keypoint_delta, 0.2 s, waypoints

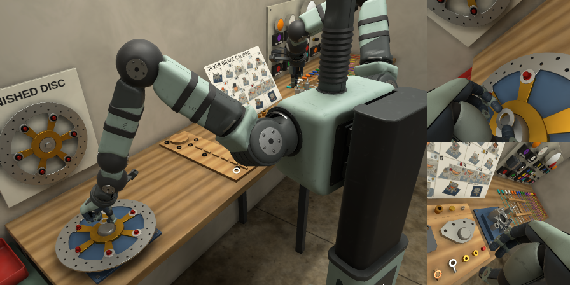R 282 439 1225, 0 100 0, 31 0 95, 23, tips 13 21 104, 20 58 105, 5 57 105, -9 34 55. L -355 605 676, 5 100 7, 96 -3 -28, 14, tips 13 -17 91, 15 -51 92, 5 -38 54, -8 -35 48. Base. Camera 1511, -4 49 87, 100 8 0

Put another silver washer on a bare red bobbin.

R500500501501501504498500495t499499500i500501500m500501500r500500500 L478500462482501496509500486t501498498i501505498m500500500r500500500 B500500500
